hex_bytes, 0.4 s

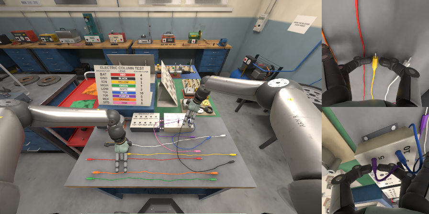R 200 607 533, -24 97 2, -27 -4 -96, 10, tips 0 -16 129, 23 103 128, 0 12 130, -23 104 128. L -218 685 276, 1 99 -11, 1 11 99, 13, tips 0 17 129, 23 -101 131, 0 -14 131, -23 -101 131. Base. Head 0 44. Camera 687, 0 70 72, 100 0 0

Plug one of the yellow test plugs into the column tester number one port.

7F38137E6800800800C468007E77FE8007F580C8008567F68007F18038008008007FF80381EFFF8007F97E880080C80A8008477E280080C80A800800800800800
